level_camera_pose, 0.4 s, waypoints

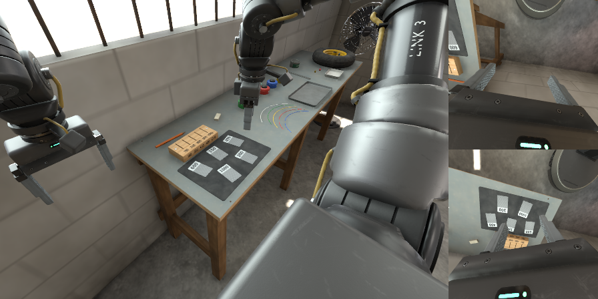R 72 330 514, 0 100 -1, -20 -1 -98, 66. L -293 322 274, 0 100 0, -68 0 -73, 110. Camera 585, 0 66 75, 100 0 0
R518582378500600499480499402066 L427581319500600500432500427110

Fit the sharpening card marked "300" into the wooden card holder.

R520598390500600500550500414066
